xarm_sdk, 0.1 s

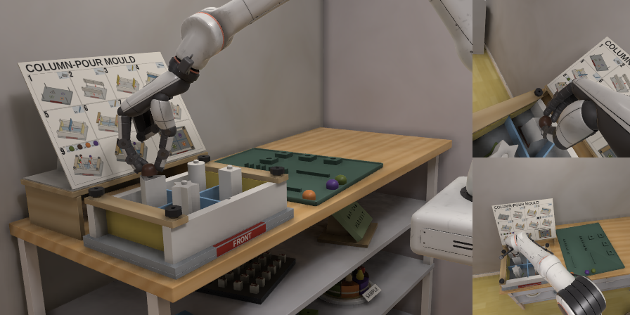R 683 334 165, 0 1 -100, 89 45 0, 18, tips 21 45 176, 34 86 178, 9 83 178, -15 61 79, -31 60 72. Base. Camera -125 1073 426, 60 -77 -23, -79 -61 -4
arm.set_servo_cartesian([682.9, 333.6, 165.0, -179.9, -0.5, 116.6])
arm.set_gripper_position(114)
arm.move_thumb(21.1, 44.9, 176.4)
arm.move_index(33.9, 86.4, 178.4)
arm.move_middle(9.0, 82.5, 177.5)
arm.move_ring(-14.7, 61.1, 79.0)
arm.move_little(-31.4, 59.5, 71.9)
base.move(0.0, 0.0, 0.0)

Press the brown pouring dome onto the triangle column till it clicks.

arm.set_servo_cartesian([683.3, 333.9, 168.5, -180.0, -0.4, 116.6])
arm.set_gripper_position(23)
arm.move_thumb(23.5, 67.0, 169.5)
arm.move_index(31.3, 72.8, 173.7)
arm.move_middle(8.6, 73.7, 173.5)
arm.move_ring(-15.1, 61.6, 78.6)
arm.move_little(-30.6, 59.2, 71.7)
base.move(0.1, -0.1, 0.0)
